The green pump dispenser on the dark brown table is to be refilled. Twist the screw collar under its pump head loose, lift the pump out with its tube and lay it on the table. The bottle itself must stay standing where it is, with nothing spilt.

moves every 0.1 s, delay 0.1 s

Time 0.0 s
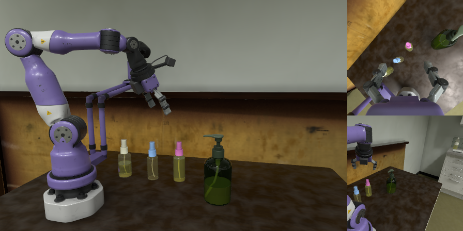C510 R489527426535587535554512417082

hold
R500500500505512505500
R500500500512530512500
R500500500516541517500
R500500500517544518500
R500500500518544518500
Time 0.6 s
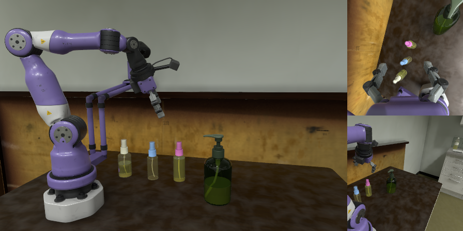C510 R489526426535587535506535407082

R500500500518544518500
R500500500517544518500
R500500500517544518500
R500500500518544518500
R500500500518544518500
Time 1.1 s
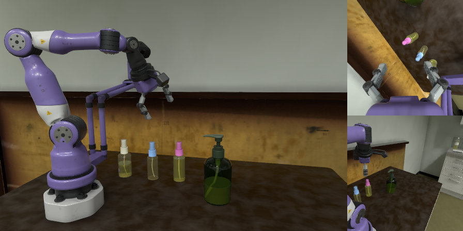C510 R489526426535587535426549454082

R500500500518544518500
R500500500518544519500
R500500500518544519500
R500500500517544518500
R500500500517544518500
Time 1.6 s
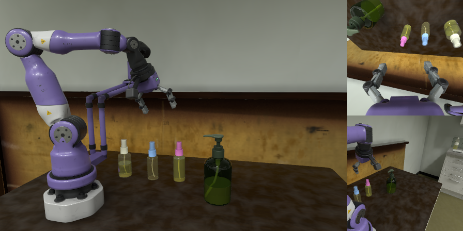C510 R489526426535587535411518542082

R500500500518544518500
R506501497513537515500
R514503493504525511500
R519505490499518508500
R520505489498516507500
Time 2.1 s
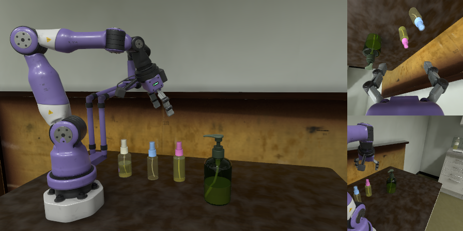C510 R493527424534589530457486589082

R520505489498516507500
R520505489498516507500
R520504489498516507500
R520504489498516507500
R520505489498516507500
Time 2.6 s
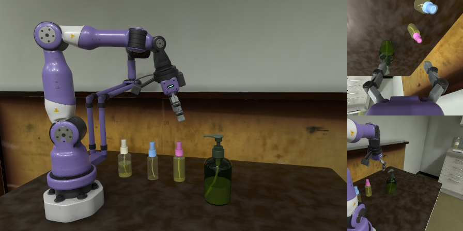C510 R504530417528594518489485598082

R521505489498516507500
R521504489498516507500
R520504489498516507500
R519505489498516507500
R520505489498516507500
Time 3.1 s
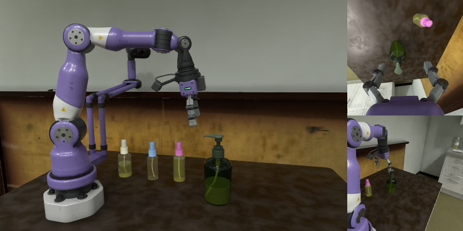C510 R516533411517598508522489597082

R520504489498516507500
R520504490498516507500
R520505490498516507500
R520505489498516507500
R514503492499511505500
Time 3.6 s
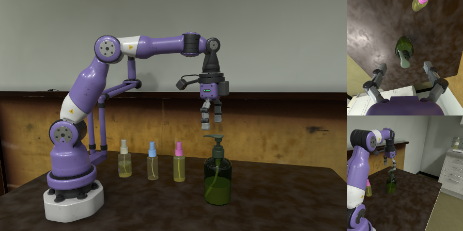C510 R527535405503600501552498585082

R506501497499505502500
R501500500500501500500
hold
R500500501500499500466
R501508501500500500500
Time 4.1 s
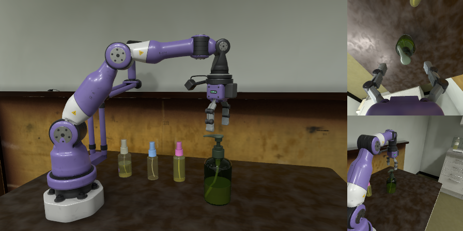C510 R529536404500600500558500581082

R501522500
R501526500
R500520500
R500511500
R500504500
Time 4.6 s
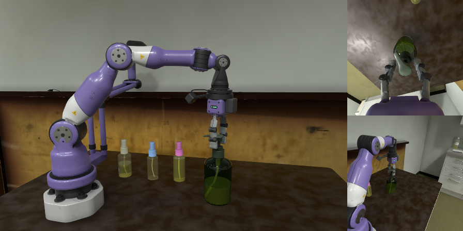C510 R529546404500600500558500581048

hold
hold
R500500500500501500481
hold
hold
hold
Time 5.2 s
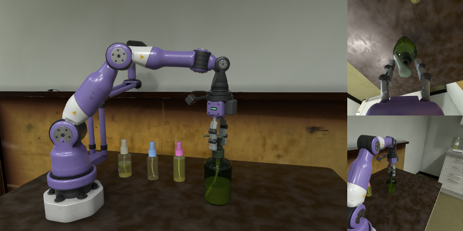C510 R529547404500600500559500581048

hold
hold
hold
hold
hold
R500503500
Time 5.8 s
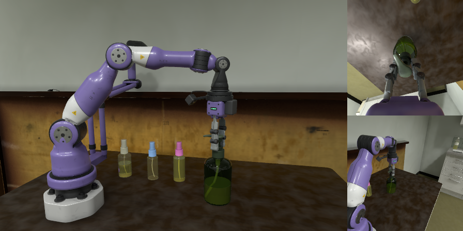C510 R529547404500600500559500581029

R500506500
R500505500
hold
R500505500
hold
hold
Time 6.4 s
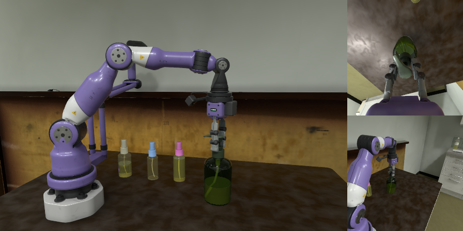C510 R529547404500600500559500581030

R499505500500500500490
R499505500500500500490
R500505500500500501490
hold
R500505500500499500490
R500506500500499500490
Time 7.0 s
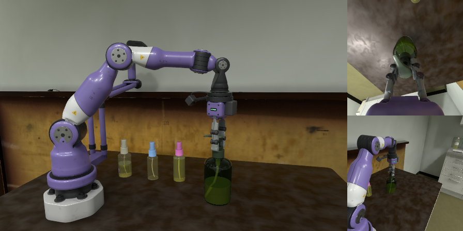C510 R529547404500600500559500581025

R500506500500500501490
R499507500500500501490
R499509500
R499510500
R499511500
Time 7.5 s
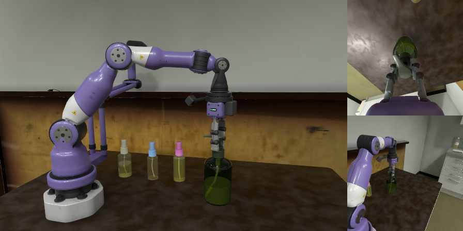C510 R529547404500600500559500581025

R499512500500497501500
R499512500500493501500
R499513500500487501500
R498513500500482501500
R498513500500480502500
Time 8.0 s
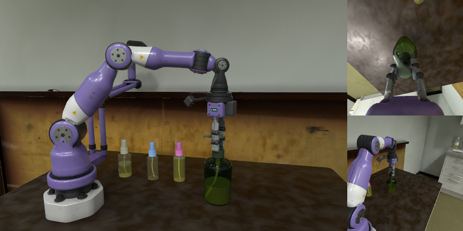C510 R529547404500600500551500586025

R499513500500480502500
R499513500500479501500
R499513500500479502500
R499513500500480502500
R498512501500480501500
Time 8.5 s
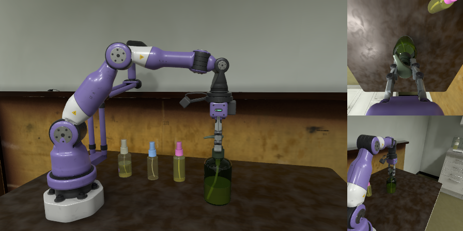C510 R529547404500600500517500599025

R498512501500479501500
R499511500500480501500
R499509499500480501500
R500508500500481501500
R500508500500489500500
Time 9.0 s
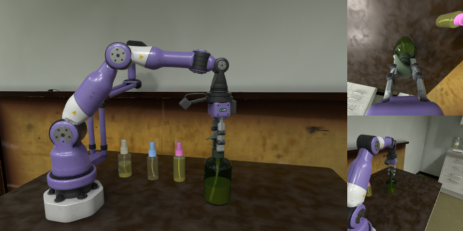C510 R529547404500600500481500598025

hold
hold
R499510500500499501500
R499512500500498502500
R498513500500496502500
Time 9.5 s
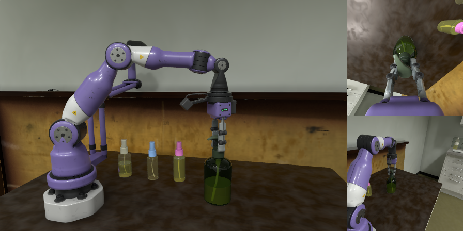C510 R529547404501600500472500596025

R498514500500493501500
R498514500500487502500
R498515500500482502500
R498515500500480502500
R498515500500479502500
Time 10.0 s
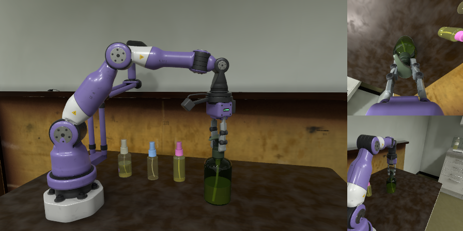C510 R529547404500600500456500590025

R498515500500480502500
R498515500500480502500
R498515500500480502500
R498515500500480502500
R498514500500480502500
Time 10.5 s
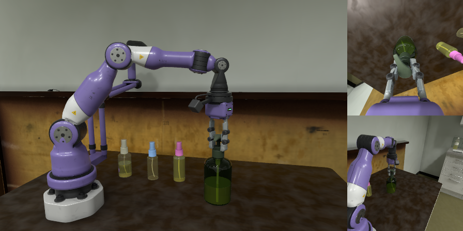C510 R529547404501600500427500568025

R499512501500481502500
R499511501500481501500
R499509501500482500500
R499508500500488501500
hold
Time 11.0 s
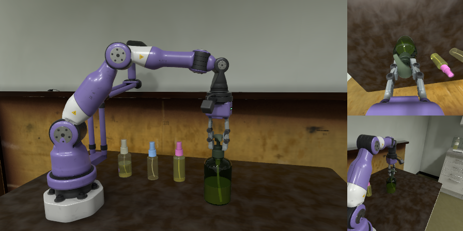C510 R529547404501600500408501539025

hold
R500506501500492501500
R500504501500481501500
R500504501500467500500
R500504501500455500500
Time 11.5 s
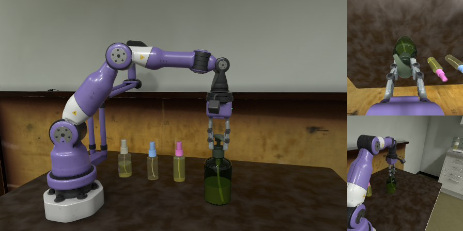C510 R529547404500600500402500522025

R499504500500450501500
R499504500500450501500
R499504500500449500500
R499504500499449500500
R499504500499449501500
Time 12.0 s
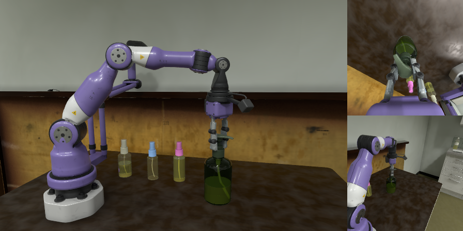C510 R530547404501600500423501436025

R499504500500451501500
R499503500500462500500
R499501500499475500500
R499501500499487501500
hold
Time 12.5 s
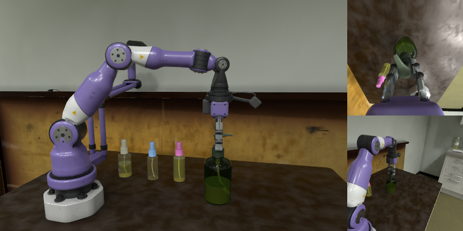C510 R530547404501600500488500401025

hold
R500501499500500500527
hold
hold
hold
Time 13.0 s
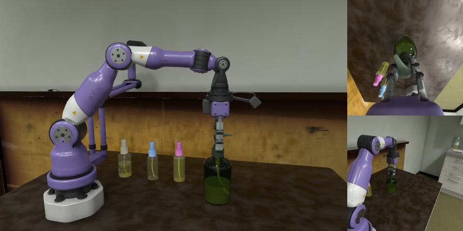C510 R529547404500600501492501400025

hold
hold
R500498500500501500500
R500487500500506500500
R500476500500511500500
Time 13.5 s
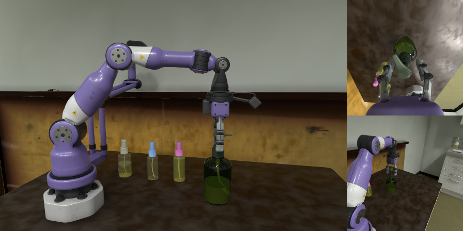C510 R529547404500600500491500400052

R500475500500515500500
R500480500500520500500
R500489500500532500500
R500497500500543500500
R500500500500549501500
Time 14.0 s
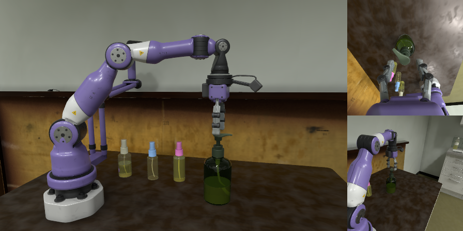C510 R529536404501600500455500411052

R500501500500551501500
R499501501500551500500
R499501500500551500500
R500501500500551500500
R500501500499551500500
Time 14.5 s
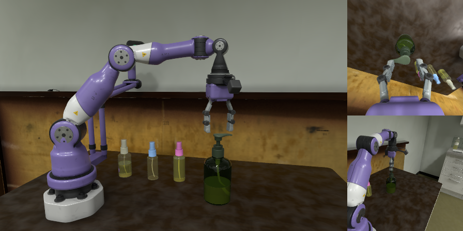C510 R529536404500600500401500487052

R500501500499551500500
R500500500500551501500
R500500500500552501500
R500500500500552500500
R500499500499551500500
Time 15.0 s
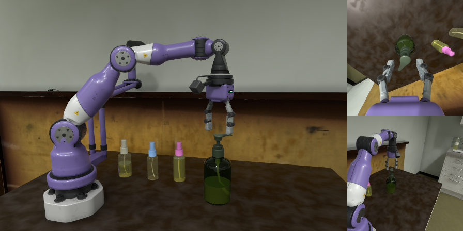C510 R529536404500600500436500576052

R500500500500551501500
R500500500500551501500
R500499500500551500500
R500499500500552500500
R501500500500552501500
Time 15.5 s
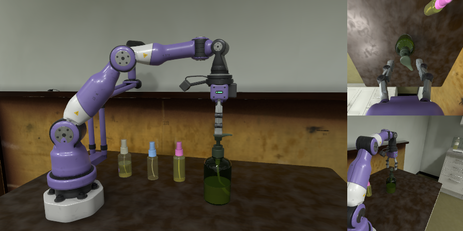C510 R529536404500600500528500596052

R501500500500551501500
R500500500499551500500
R500499500499552500500
R500499500500552501500
R501499500500552501500
